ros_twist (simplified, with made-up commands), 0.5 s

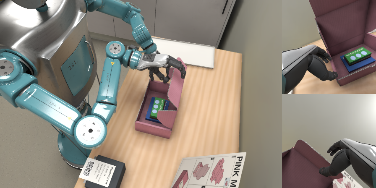R 537 -7 285, 69 1 -72, 72 2 69, 59, tips 15 10 124, 21 84 125, 4 84 125. L 462 124 93, 2 -37 -93, -99 -11 2, 45, tips 15 -16 124, 22 -77 125, 4 -77 125. Base. Camera 568 -504 848, -17 56 -81, 96 29 0

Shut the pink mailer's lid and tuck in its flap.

right_twist: {linear: {x: 0.012, y: 0.001, z: 0.065}, angular: {x: -0.02, y: 0.71, z: 0.00}}
right_gripper: {position: 0.060}
right_thumb: {thumb_x: 0.000, thumb_y: 0.000, thumb_z: 0.000}
right_index: {index_x: 0.000, index_y: 0.000, index_z: 0.000}
right_middle: {middle_x: 0.000, middle_y: 0.000, middle_z: 0.000}
left_twist: {linear: {x: 0.000, y: 0.000, z: 0.000}, angular: {x: 0.00, y: 0.00, z: 0.00}}
left_gripper: {position: 0.046}
left_thumb: {thumb_x: 0.000, thumb_y: -0.001, thumb_z: -0.002}
left_index: {index_x: 0.000, index_y: 0.000, index_z: 0.000}
left_middle: {middle_x: 0.000, middle_y: 0.000, middle_z: 0.000}
cmd_vel: {linear: {x: 0.000, y: 0.000}, angular: {z: 0.000}}
